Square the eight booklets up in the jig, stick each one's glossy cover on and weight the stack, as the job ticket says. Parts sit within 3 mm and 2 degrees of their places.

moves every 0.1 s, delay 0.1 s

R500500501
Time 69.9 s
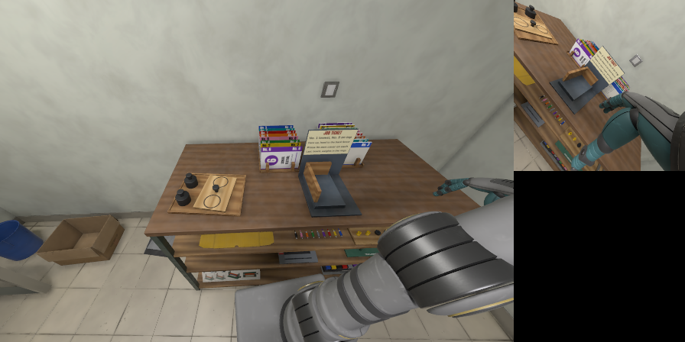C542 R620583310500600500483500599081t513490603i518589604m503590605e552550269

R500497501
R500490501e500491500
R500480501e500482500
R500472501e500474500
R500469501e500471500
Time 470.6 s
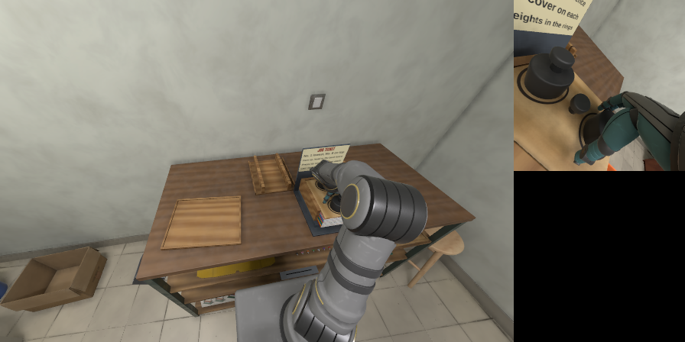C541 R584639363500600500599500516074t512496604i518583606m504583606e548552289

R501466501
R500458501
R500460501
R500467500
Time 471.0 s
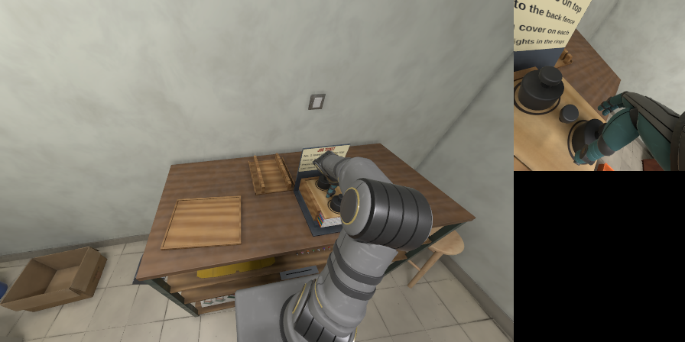C541 R585629363500600500599499516074t512496604i518583606m504583606e546551286

R500478500
hold
hold
hold
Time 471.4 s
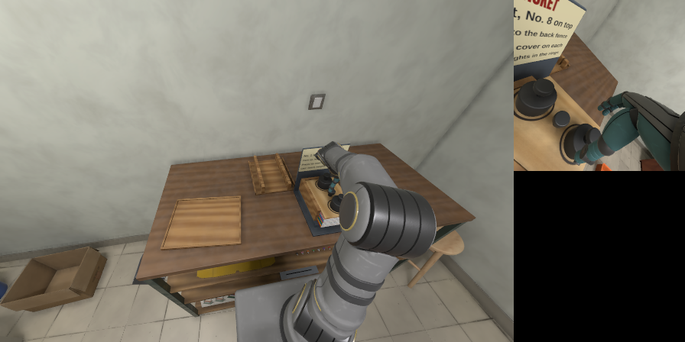C541 R585622363500600500599500516074t512496604i518583606m504583606e544549284

hold
R509499501
R519497501
R534494501
R547491500500501501500
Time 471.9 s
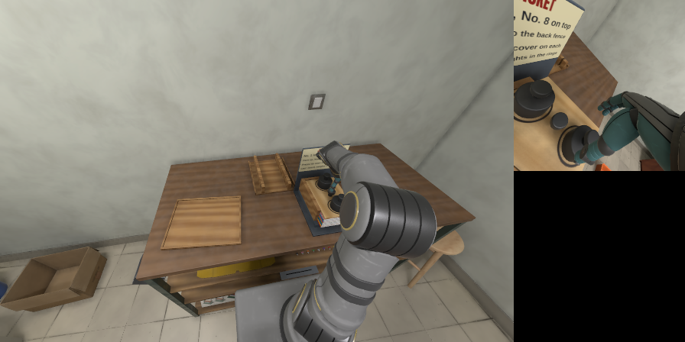C541 R587622363500600500599500516074t512496604i518583606m504583606e545549284

R560488498
R570486496
R576484493e528510506
R577483492
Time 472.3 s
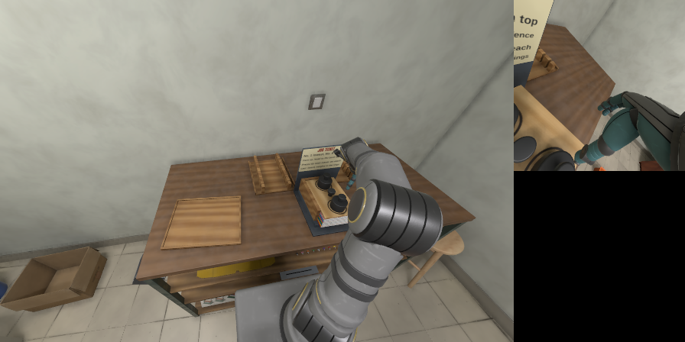C541 R604618362499600500599501515074t512496604i518583606m504583606e550551286

R572484492500499499500
R564485493
R550488494
R536492496
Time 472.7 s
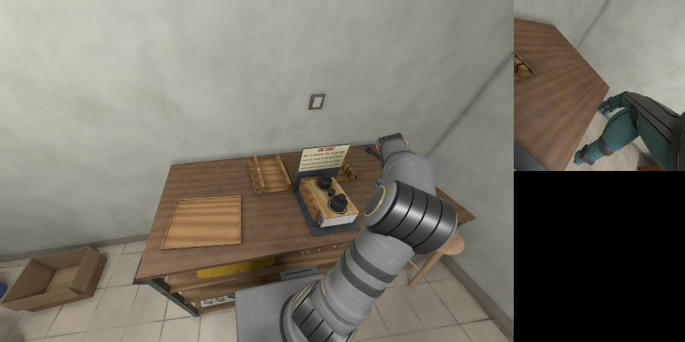C542 R624616360499600500599501517074t512496604i518583606m504583606e557558287

R521495498
hold
R504499500
hold
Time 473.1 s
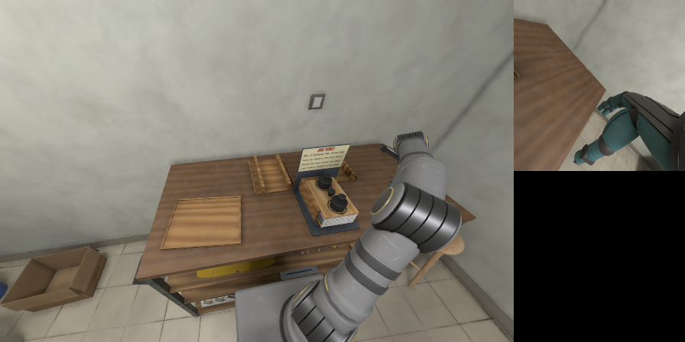C542 R633614358500600500599500517074t512496604i518583606m504583606e561560288

hold
hold
hold
hold
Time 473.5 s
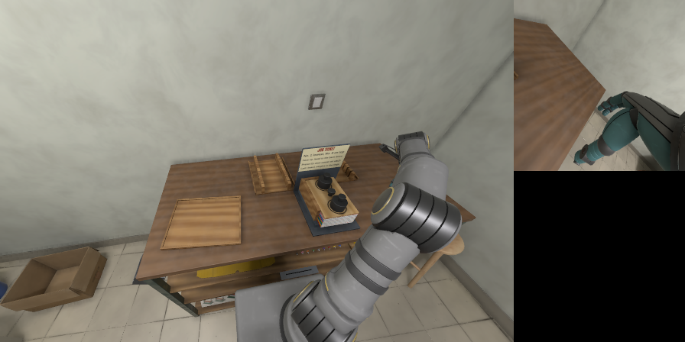C542 R633614358500600500599500517074t512496604i518583606m504583606e562561288

hold
hold
hold
hold
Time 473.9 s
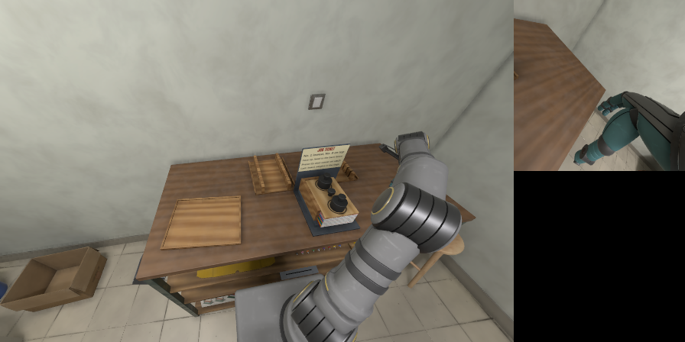C542 R633614358500600500599500517074t512496604i518583606m504583606e562561288

done
